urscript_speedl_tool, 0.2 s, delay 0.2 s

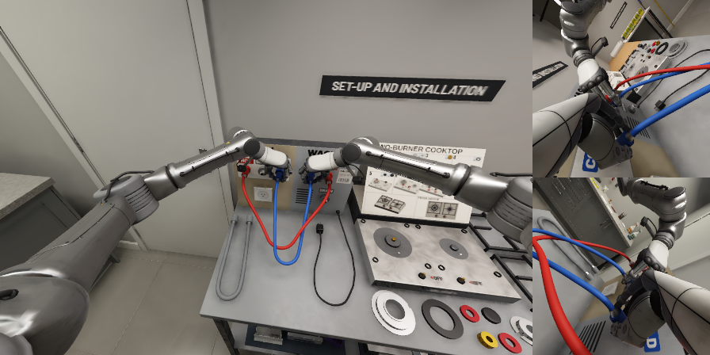R 171 487 593, -7 92 38, -99 -12 11, 19, tips 15 31 134, 25 66 135, 4 65 135, -11 47 60. L 52 486 609, 15 94 31, -99 12 11, 18, tips 15 -29 135, 28 -63 136, 9 -65 135, -11 -47 60. Base. Camera 1587, 0 62 78, 100 0 0

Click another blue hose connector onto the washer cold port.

speedl(in_tool([-0.031, 0.001, 0.011, 0.00, 0.00, 0.00]), a=5) # right
rq_move(246) # right
set_thumb([0.000, 0.000, 0.000]) # right
set_index([0.000, 0.000, 0.000]) # right
set_middle([0.000, -0.005, -0.003]) # right
set_ring([0.000, 0.000, 0.000]) # right
speedl(in_tool([-0.031, -0.002, 0.010, 0.00, 0.00, 0.00]), a=5) # left
rq_move(248) # left
set_thumb([0.000, 0.000, 0.000]) # left
set_index([0.000, 0.000, 0.000]) # left
set_middle([0.000, 0.000, 0.000]) # left
set_ring([0.000, 0.000, 0.000]) # left
set_base([-0.002, 0.000, 0.00])
